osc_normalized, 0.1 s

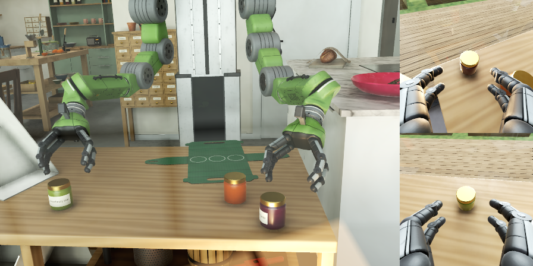R 673 -312 83, 76 9 -64, 12 -99 0, 88, tips 18 -52 147, 18 51 147, -18 51 147, -18 -51 147. L 751 236 82, 67 -37 -64, -48 -88 0, 88, tips 18 52 147, 18 -52 146, -18 -52 146, -18 52 146. Base. Camera 1538 125 419, -95 -10 -28, -9 99 -4

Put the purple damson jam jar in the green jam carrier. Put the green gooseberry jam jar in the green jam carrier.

[0.000, 0.000, 0.000, 0.000, 0.000, 0.000, -0.39, 0.000, 0.000, 0.000, 0.000, 0.000, 0.000, 0.000, 0.000, 0.000, 0.000, 0.000, 0.000, 0.012, -0.022, -0.003, 0.000, 0.000, 0.000, -0.40, 0.000, 0.000, 0.000, 0.000, 0.000, 0.000, 0.000, 0.000, 0.000, 0.000, 0.000, 0.000, 0.000, 0.000, 0.000]
